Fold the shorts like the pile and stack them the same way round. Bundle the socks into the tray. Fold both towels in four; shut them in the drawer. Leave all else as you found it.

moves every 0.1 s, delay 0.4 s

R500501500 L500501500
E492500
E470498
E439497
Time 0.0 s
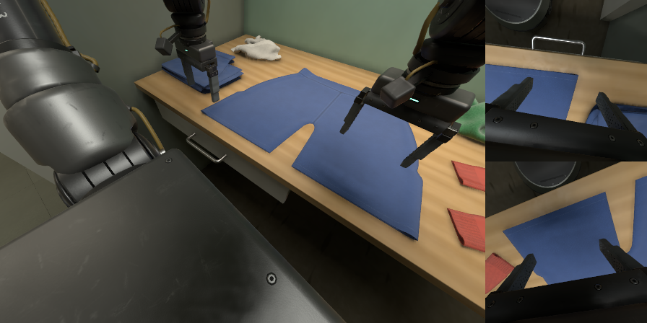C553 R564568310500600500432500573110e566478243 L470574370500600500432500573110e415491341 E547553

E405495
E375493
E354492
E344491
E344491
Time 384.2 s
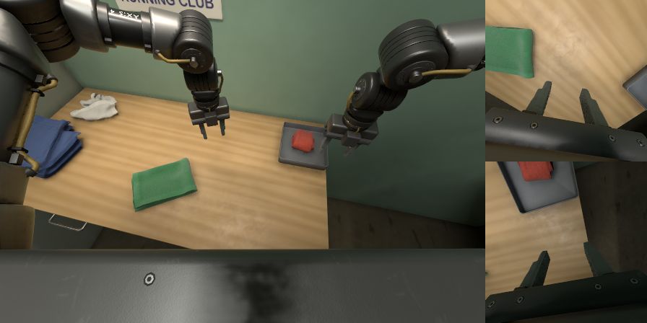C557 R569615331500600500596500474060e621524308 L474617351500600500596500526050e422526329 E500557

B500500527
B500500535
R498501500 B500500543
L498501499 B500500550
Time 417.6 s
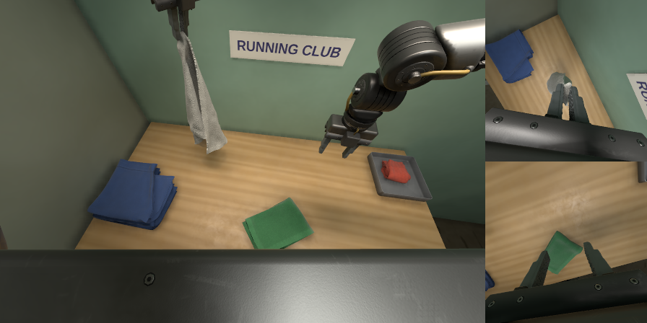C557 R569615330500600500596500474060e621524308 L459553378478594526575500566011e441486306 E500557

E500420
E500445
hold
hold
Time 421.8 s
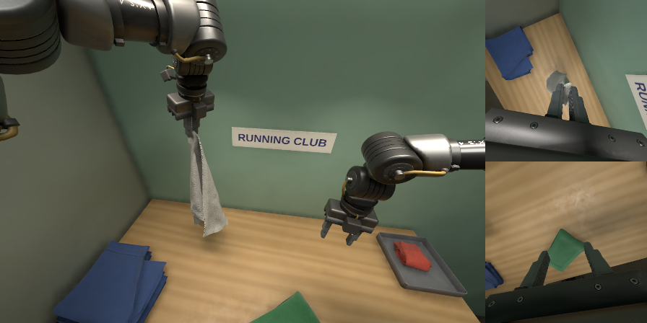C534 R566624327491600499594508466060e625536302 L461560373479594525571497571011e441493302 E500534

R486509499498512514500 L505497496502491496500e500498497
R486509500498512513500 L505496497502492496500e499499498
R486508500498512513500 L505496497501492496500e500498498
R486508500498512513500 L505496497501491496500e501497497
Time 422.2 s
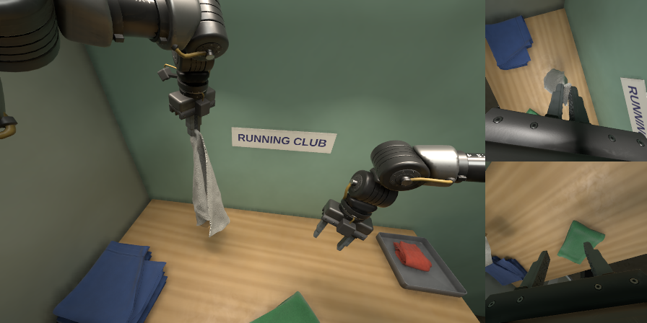C535 R561628327473596499584523450060e631543298 L463558372481595524561492579011e442492301 E500534

R487509500498512514500 L505497497501491496500e501497497
R487509500498512514500 L505497496501491496500e500497496
R487509500498512513500 L505497496501491496500
R486509499498512513500 L505496496501492496500
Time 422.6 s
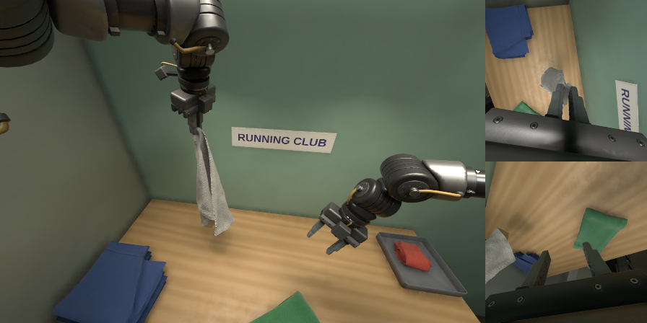C534 R555631327456590502568535436057e637551294 L465556371484596524550487585011e442491300 E500534

R486509499498512513500 L505497497501492496500
R486508500498512514500 L504497497501491496500e499498497
R486508500498512514500 L505497497501491496500e499497496
R486508500498512514500 L505496497502491496500e498497497
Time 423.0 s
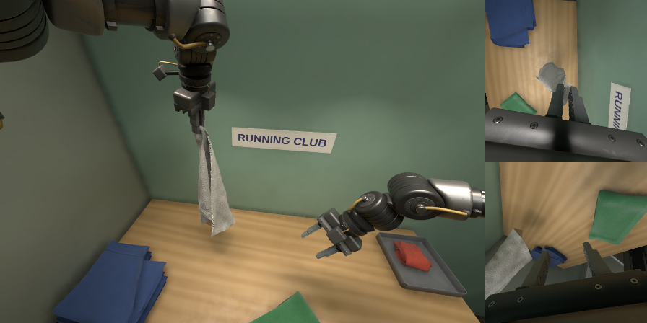C534 R549634327441580508549544425057e641560289 L467555369486596524538483591011e442490299 E500534

R486508499498512513500 L505496496502492496500e497497497
R486509500498512513497 L505496496501492496500e498498497
R486509500498512513500 L504497497501491496500e499498498
R486509500498512513500 L504497497501491496500e499499499
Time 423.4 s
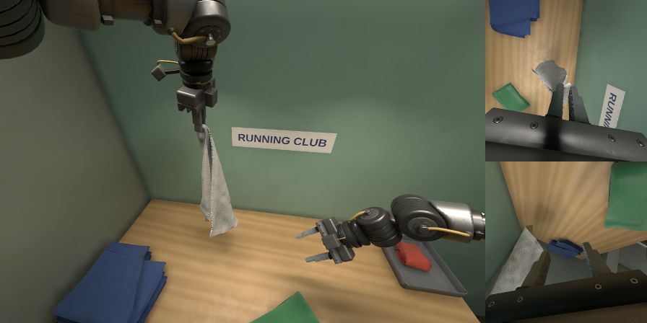C535 R544638327429568517527549417057e643568284 L469553368488596524526479594010e442490298 E500534

R487509500498512513500 L505497497501491496500e498498498
R487509499498512514500 L506496497501492496500e499498497
R486509499498512514500 L505496496501491496500e498497497
R486509499498512513500 L505497496501491496500e497498497
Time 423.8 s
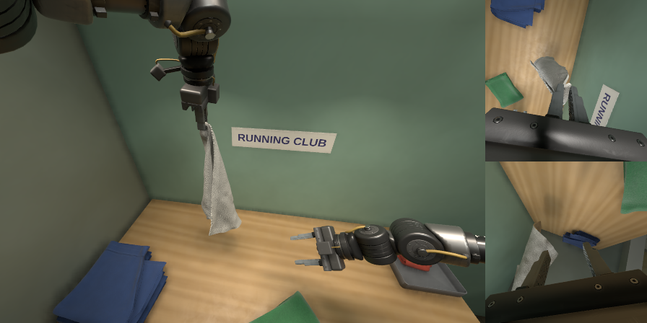C534 R538641327421555528503549413054e644577282 L471552367491596525512476596010e441489297 E500534

R486508500498512513500 L505496497501491496500e498499497
R486509500498512513500 L505497497501492496500e498498497
R486509501498512514500 L505497497502491496500e497497497
R486508500498512513497 L505497497502491496500e496498497
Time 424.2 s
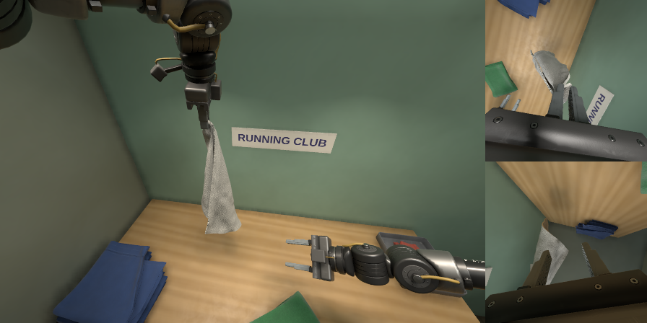C534 R532644327418541540480544413054e641588280 L473550365493596526499474597007e440488296 E500534

R486509499498513513500 L505496496501491495500e497498497
R486509500498513513500 L505496496501491495500e498497496
R486509500498513513500 L505496496501491496500e499497496
R486508500498512513500 L505497497501492496500e499497496
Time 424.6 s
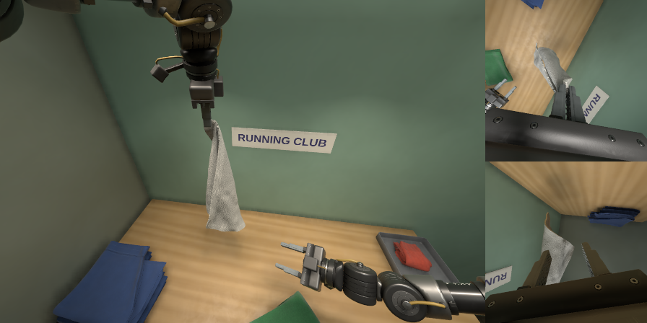C535 R527647327419528552458535416054e637601278 L475548364495596527486472595004e440487295 E500534

R486509500498512513500 L505497497501492496500
R486509500498512514500 L504497497502491496500
R486509499498513514500 L505496496502491496500
R487508499498512513500 L504496496501491496500
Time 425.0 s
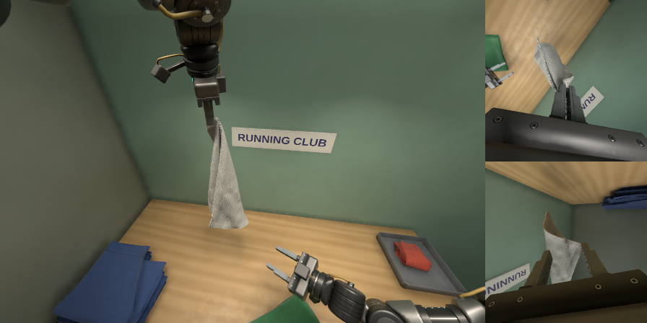C534 R521650327426516565439523425051e628616274 L478546363497596528472472592004e439486294 E500534

R489507499498510510500 L504497497501493497500
R492506500499507507500 L503499499501495497500
R496503500500504504500e487509498 L502500500
hold
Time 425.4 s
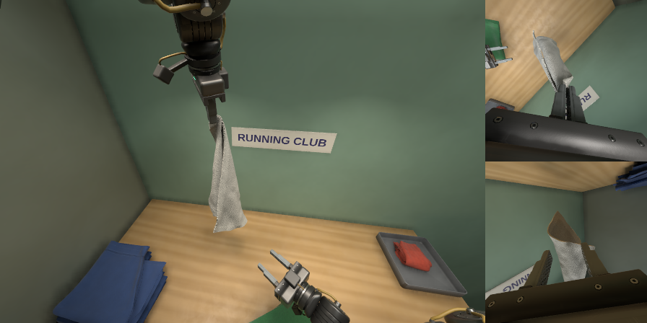C535 R516654327436504577424508436051e616630268 L480545362499595530460472587004e438485293 E500534

hold
hold
hold
L500500499500499500500
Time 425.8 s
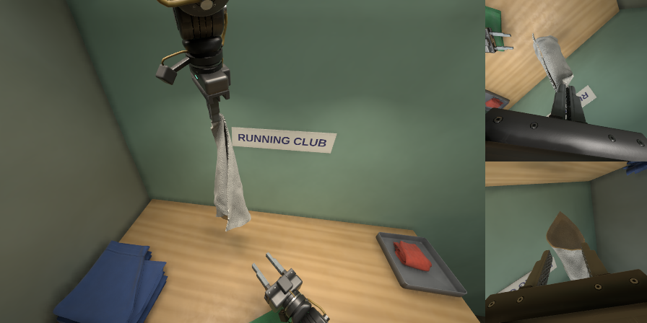C534 R513655327443500582418500443051e610635267 L481544361501595531454473584004e438485293 E500534

R499501500
hold
hold
hold
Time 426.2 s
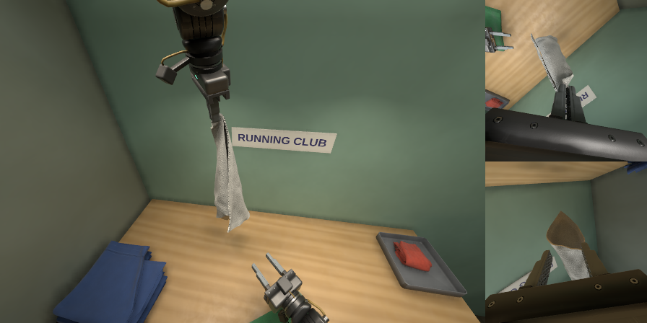C534 R513655327443500582418500443051e610635267 L481544361501595531454473584004e438485293 E500534

hold
hold
hold
hold
